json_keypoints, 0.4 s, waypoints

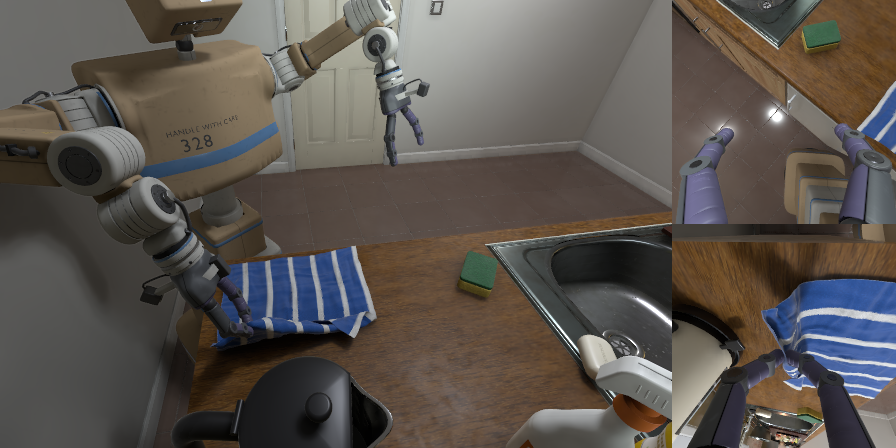R 539 -247 84, 37 23 -90, -77 62 -15, 0, tips 0 -7 147, 0 7 148. L 478 276 187, 42 5 -91, 10 -99 0, 119, tips 0 68 146, 0 -68 147. Camera 850 -376 540, -53 57 -63, 73 69 1
{"right": {"points": [494.9, -274.8, 192.1, 546.4, -253.4, 85.4, 531.0, -240.9, 82.4], "thumb": [0.0, -6.9, 147.2], "index": [0.0, 7.3, 147.9]}, "left": {"points": [427.5, 271.0, 295.7, 485.1, 207.5, 186.8, 470.7, 345.5, 187.1], "thumb": [0.0, 67.8, 146.2], "index": [0.0, -67.6, 146.6]}}

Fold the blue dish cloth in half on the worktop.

{"right": {"points": [446.4, -225.4, 214.6, 500.3, -220.2, 107.1, 485.2, -208.1, 102.0], "thumb": [0.0, 13.2, 137.1], "index": [0.0, -20.5, 132.9]}, "left": {"points": [427.4, 271.1, 295.7, 485.0, 207.8, 186.8, 470.6, 345.3, 187.1], "thumb": [0.0, 67.7, 146.2], "index": [0.0, -67.1, 146.3]}}
